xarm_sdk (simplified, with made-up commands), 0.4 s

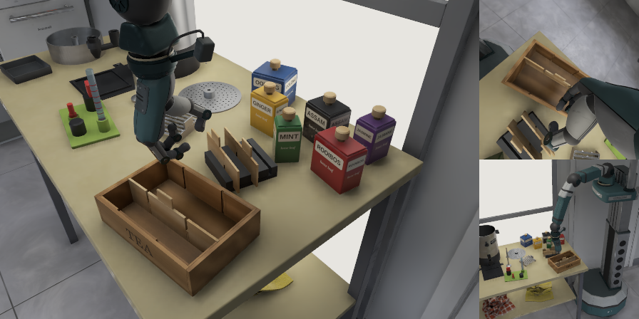R 507 189 112, 6 -60 -79, -11 79 -61, 18, tips 16 16 107, 19 54 108, 6 43 74. Camera 37 368 473, 68 -39 -62, -50 -87 -1
arm.set_servo_cartesian([507.5, 189.0, 111.7, -142.6, -1.1, -172.7])
arm.set_gripper_position(156)
arm.move_thumb(16.0, 16.3, 107.1)
arm.move_index(19.2, 54.2, 107.7)
arm.move_middle(6.3, 43.5, 74.1)

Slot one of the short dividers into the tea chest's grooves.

arm.set_servo_cartesian([552.0, 130.2, 103.8, -143.1, -0.3, -182.4])
arm.set_gripper_position(93)
arm.move_thumb(16.6, 24.0, 106.4)
arm.move_index(19.1, 54.2, 107.4)
